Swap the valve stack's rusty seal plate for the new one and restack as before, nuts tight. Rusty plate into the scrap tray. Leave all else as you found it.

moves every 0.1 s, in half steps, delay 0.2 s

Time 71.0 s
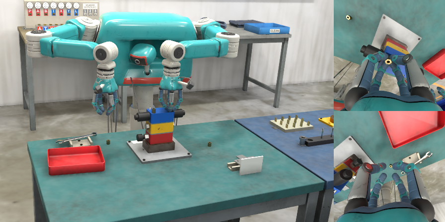C520 R452634615500600500456500590023t500482623i518500623m500518623r482500623e388585648 L509635626500600500531500405005t500509622i513500623m500491622r494500621e563583674

R499456469498600499500 L505494503498376499500t501471475i457499452m502539458r534499466
R501474483500564500500 L505494504498376499500t501471475i457499452m502539458r534499466
R500490496 L505494504498376499500t501471475i457499452m502539458r534499466
L504494506497376501500t501471475i457499452m502539458r534499467
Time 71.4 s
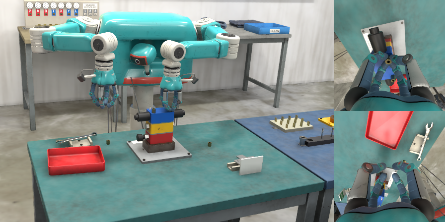C520 R452627607500600501521499598023t500482623i518500623m500518623r482500623e391581647 L510634625500600500594500465005t500509622i513500623m500491622r494500621e563584674

L501494507497384501500t501477483i462499467m502533471r528499477
R500496504 L499494506500426500500t500491495i484499492m501514492r511499494
L499492506t500501500i501500500m500499500r499500500
Lt500502500i502500500m500498500r498500500
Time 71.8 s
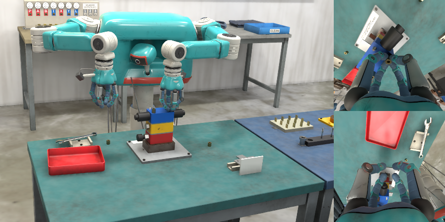C520 R452626607500600501522499598023t500482623i518500623m500518623r482500623e391581647 L510634625500600500592500539006t500510622i513500623m500491622r493500622e564584674

L497492505500508500500t500503499i503500499m500498499r498500499
L497494505500550500500t500503499i503500499m500497499r497500499
L498498504500594500500t500503500i503500500
L501498503500616500500t500502500r498500499
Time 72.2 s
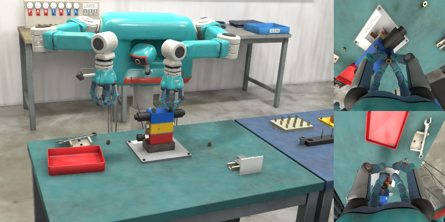C520 R452626607500600501522499598023t500482623i518500623m500518623r482500623e391581647 L510634625500600500596500526013t500514622i516500623m500487622r489500622e564584674

L499498502500622500500t500500501
L499498502500622500500t500499500
L499498502501622498500t500499500m500499500r498500500
L501496503501622498500t500501500m500498501r497500501
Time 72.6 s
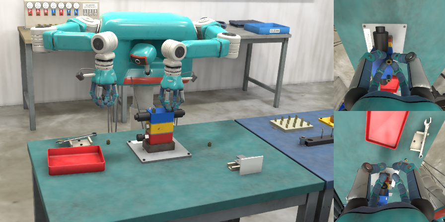C520 R452626607500600501522499598023t500482623i518500623m500518623r482500623e391581647 L510634625500600500582500443016t500515622i518500623m500486622r487500621e564584674

L499496502500622500500t500502501m500498501
L499496502502622501500m500498501r497500502
L501498503501622498500t500502501
L501498503500622500500r498500501
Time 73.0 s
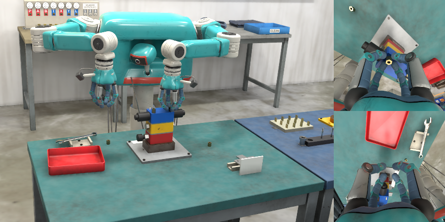C520 R452626607500600501522499598023t500482623i518500623m500518623r482500623e391581647 L510634625500600500507500400019t500516623i518500623m500484623r485500622e564583674

L500496500500622500500m500499500
L499496502502622501500
L499498502501622498500
L499498502500622500500
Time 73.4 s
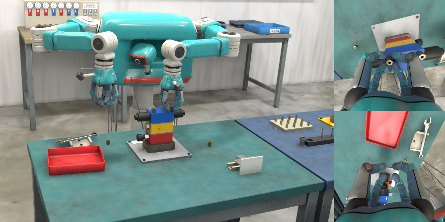C520 R452626607500600501522499598023t500482623i518500623m500518623r482500623e391581647 L510634625500600500426500432021t500517623i518500623m500483623r483500623e564582674

L499496502500622500500
L501496503500622500500
L501498503501622498500
L499498502503622499500
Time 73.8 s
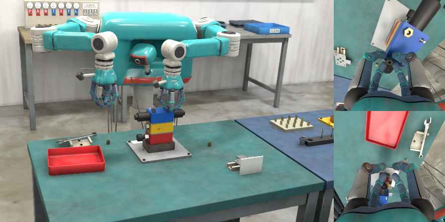C520 R452626607500600501522499598023t500482623i518500623m500518623r482500623e391581647 L510634625500600499401500515021t500517623i518500623m500483623r483500623e564582674

L499498502503622499500
L499498502502622501500
L501498503500622500500
L502498501500622500500
